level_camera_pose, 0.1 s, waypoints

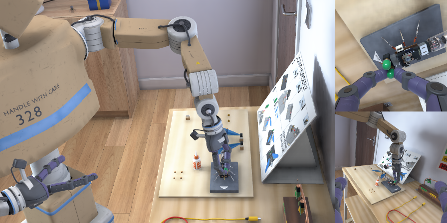R -297 701 870, 73 7 68, 68 -15 -72, 126, tips 0 -74 146, 0 74 147. L 88 950 1118, 20 98 -8, 46 -2 89, 5, tips 0 11 144, 0 -11 146. Base. Camera 1030, -5 54 84, 100 10 0
R426675467573507568568485428126t500500500i500500500 L522737530520598492546498589005t500500500i500500500 B500500500

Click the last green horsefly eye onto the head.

L522740530519598491546499589000t500473484i500540472
